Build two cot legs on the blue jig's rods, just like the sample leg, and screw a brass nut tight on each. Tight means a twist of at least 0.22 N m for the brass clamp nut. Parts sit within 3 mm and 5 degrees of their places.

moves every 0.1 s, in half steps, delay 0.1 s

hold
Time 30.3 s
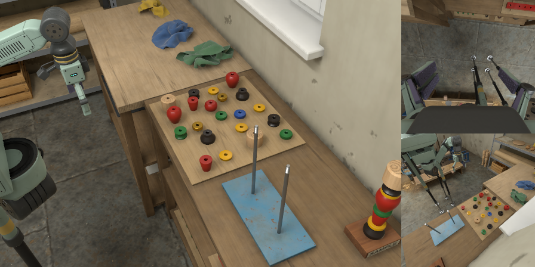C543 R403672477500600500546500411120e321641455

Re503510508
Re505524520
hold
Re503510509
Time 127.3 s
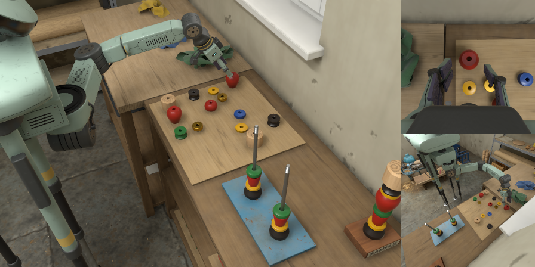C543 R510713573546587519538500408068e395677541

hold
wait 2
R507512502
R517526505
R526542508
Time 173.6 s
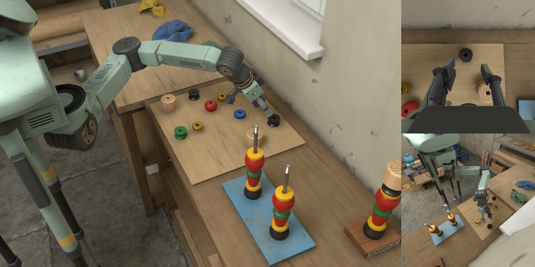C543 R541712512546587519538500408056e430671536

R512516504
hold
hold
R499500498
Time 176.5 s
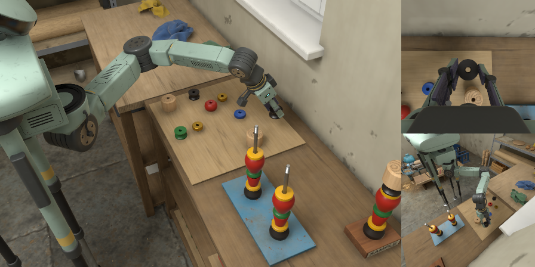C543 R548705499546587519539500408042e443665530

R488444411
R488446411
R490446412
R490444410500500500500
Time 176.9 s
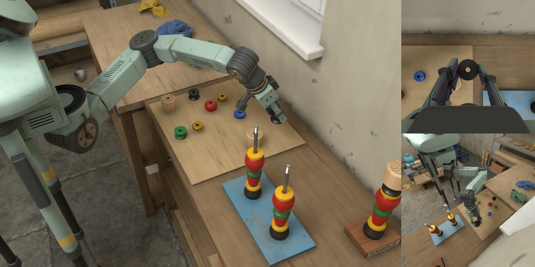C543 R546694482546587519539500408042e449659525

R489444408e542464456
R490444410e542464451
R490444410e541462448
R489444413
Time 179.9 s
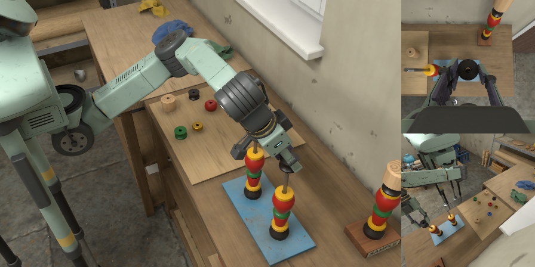C543 R539660403546587519539500408042e477632471

hold
R500500500
R500502500
R500512500
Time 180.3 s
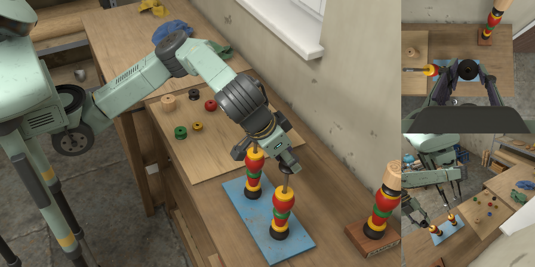C543 R539661403546587519539500408042e477632472

R500530500
R500558500
R500578500
R500576500
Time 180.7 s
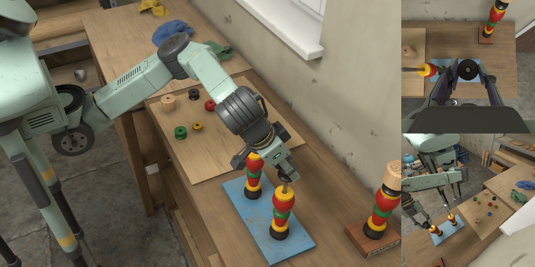C543 R539670403546586519539500408042e478635473

R500564500
R500544500e509526507
R500526500
R500512500
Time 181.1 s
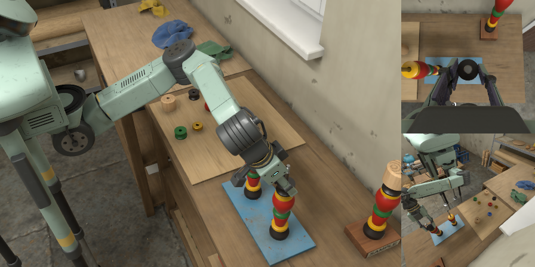C543 R539682403546587519539500408042e481641475

R500504500
hold
hold
R500500500500500500514
hold
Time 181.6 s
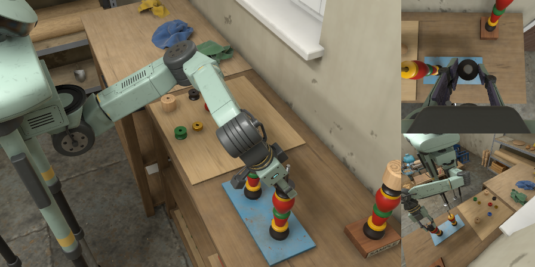C543 R539683403546587519539500408042e481642476

hold
hold
hold
hold
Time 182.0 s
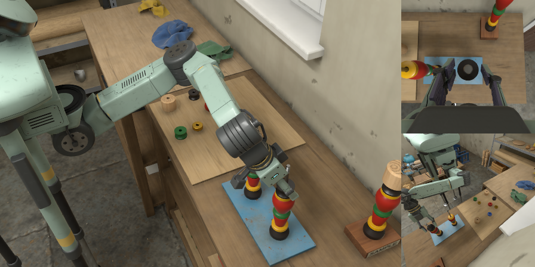C543 R539683403546587519539500408056e481642476

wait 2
R488488496
R473476490
R457460485
R445454489
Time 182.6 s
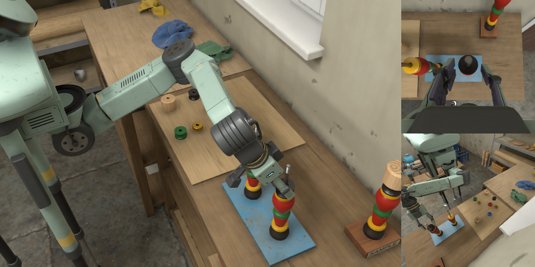C543 R533678401546587519539500408056e480639475

R440472517
R444496551
R449514577e475510581
R446522589e468518592
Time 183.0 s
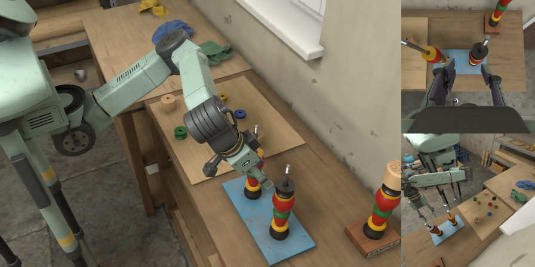C543 R522675407547586519538500408056e476636481

R445524591e460520592
R444524594e452522593
R443526598e446528595
R446526595e436522590
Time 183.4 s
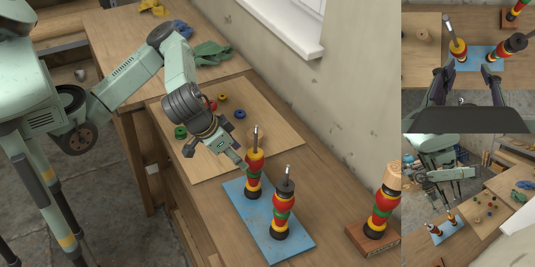C543 R509680429547586519538499408056e464642506

R450526598e413504590
R452526599e402508589
R457524600
R461524601e392530578
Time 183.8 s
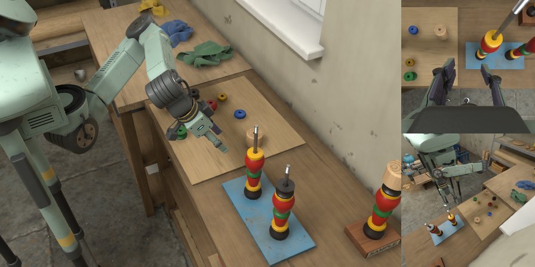C543 R499685447547586519538499408056e450644520

R464524602e374520570
R465524601
R469524604
R473524605
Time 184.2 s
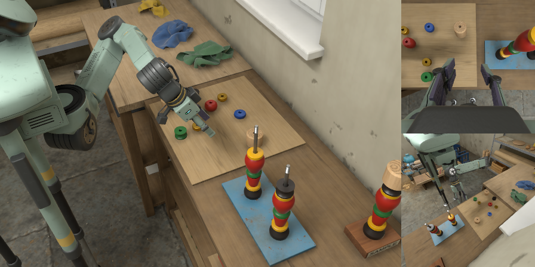C543 R491690469547586519538500408056e424651535

R475522604
R475524604
R476524606
R476524606e397570496
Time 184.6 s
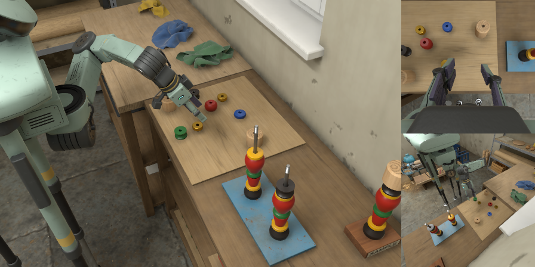C543 R485695491546587519538499408056e397666541

R474524607
R475522604
R475522604
R476524606
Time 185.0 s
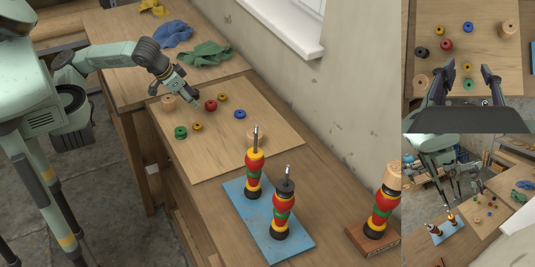C543 R478701517546587519538500408056e372683536

R476524606
R474524607
R475522604e467532480
R477524603
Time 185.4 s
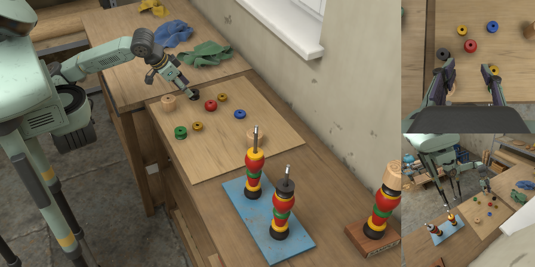C543 R473706537546587519538500408056e363688532

R486532592
R495538578
R505538551
R513534525
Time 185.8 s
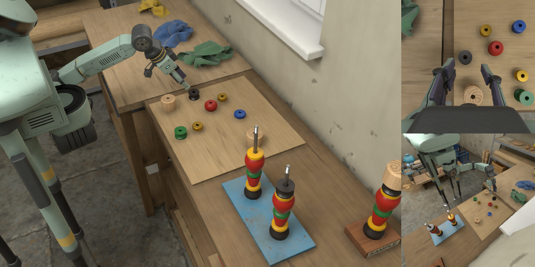C543 R470714557546587519538499408056e360695529

R510520505
R504506501
hold
hold
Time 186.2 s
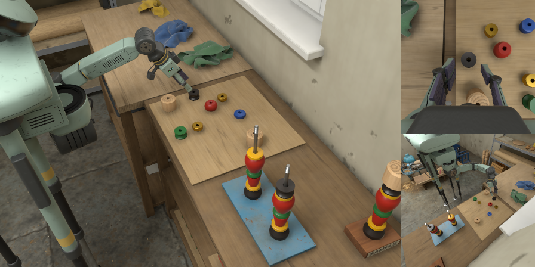C543 R471717558546587519538500408056e360696529

hold
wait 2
R509514501
R517528505
R524544509
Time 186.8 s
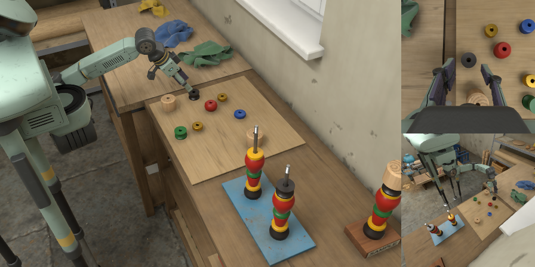C543 R473718558546587519539500408056e362697529

R529550509
R525542506
R515526505500500500478e513518500
R507512502
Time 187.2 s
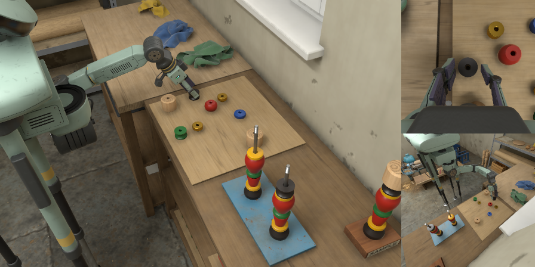C543 R478727560546587519539500408056e365701530

R503506501
R500502500
hold
hold
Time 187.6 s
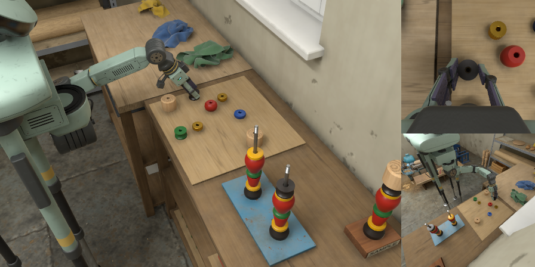C543 R478728560546587519538500408042e365702530

hold
hold
R500486500
R501466497
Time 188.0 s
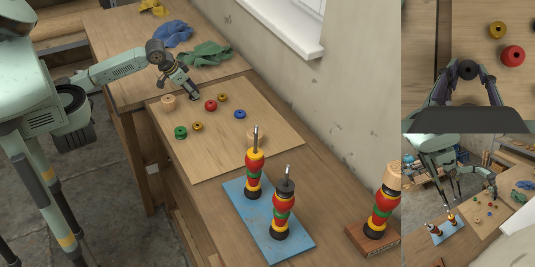C543 R478728560546587519538500408042e365701530

R505440485
R510422469
R519424445
R528440422e532466519
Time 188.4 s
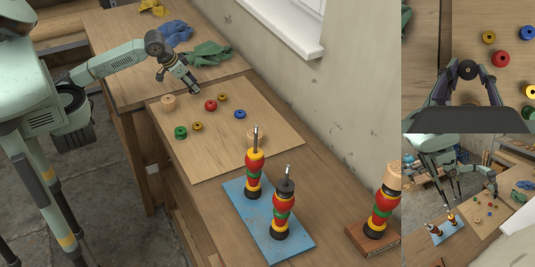C543 R480715555546587519539500408042e368692534

R533448412e543470519
R533452412
R532452410
R532452408
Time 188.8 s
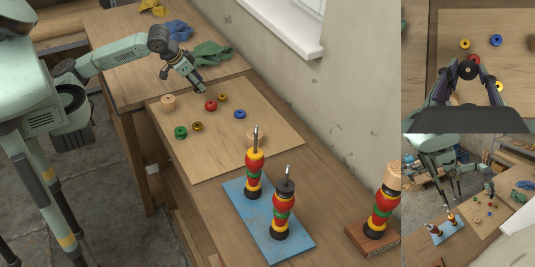C543 R486705539546587519539500408042e375687537

R533452408
R532452410
R532450408
R532452410e580452504
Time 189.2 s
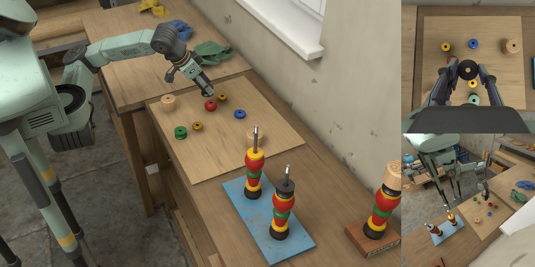C543 R493694520546587519539500408042e388676540

R532454410
R534452410
R533450408
R532452408
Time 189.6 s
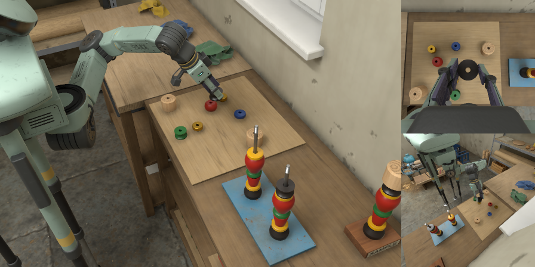C543 R502682498546587519539500408042e411660539

R532454410
R532452410
R532450410e582444456
R532452410e578448451
